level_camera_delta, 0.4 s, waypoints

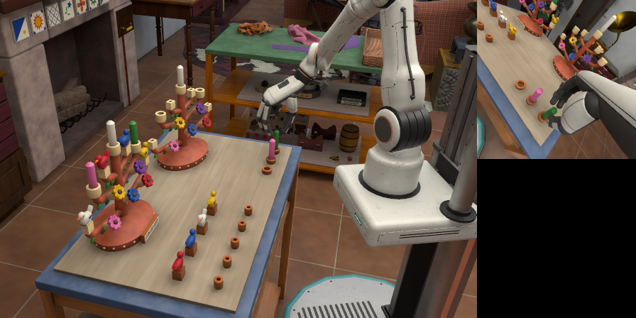R 158 773 1474, 0 100 0, -99 0 -15, 28, tips 21 42 176, 33 91 178, 9 92 177, -14 57 93, -30 56 84. Base. Camera 879, 1 52 85, 100 -3 0

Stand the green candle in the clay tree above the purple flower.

R501513500500500500490t500505500i500493500m500493500r500500501l500500500 B500500500
